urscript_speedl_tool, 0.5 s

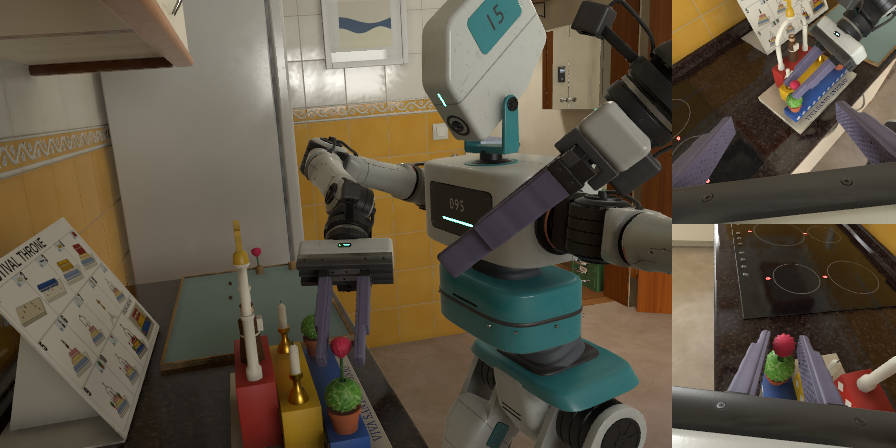R -18 299 614, -11 57 -82, -99 -1 12, 34. L 125 139 510, -67 64 37, 48 0 88, 128. Base. Camera 450, -2 22 98, 100 8 0

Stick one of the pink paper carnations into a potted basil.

speedl(in_tool([-0.025, 0.000, -0.045, 0.01, -0.14, 0.01]), a=5) # right
rq_move(186) # right
speedl(in_tool([0.000, 0.000, 0.000, 0.00, 0.00, 0.00]), a=5) # left
rq_move(0) # left
set_base([0.000, 0.000, 0.000])
